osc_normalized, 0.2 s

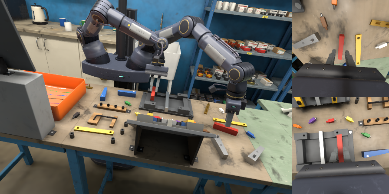R 384 282 80, 41 0 -91, 0 -100 0, 16. L 527 623 58, 4 13 -99, -96 30 0, 31. Base. Camera 1128 301 487, -85 -6 -52, -13 99 10

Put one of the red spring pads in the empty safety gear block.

[-0.001, 0.001, -0.025, 0.000, 0.000, 0.000, 1.00, 0.000, 0.000, 0.000, 0.000, 0.000, 0.000, 0.44, 0.000, 0.000, 0.000]
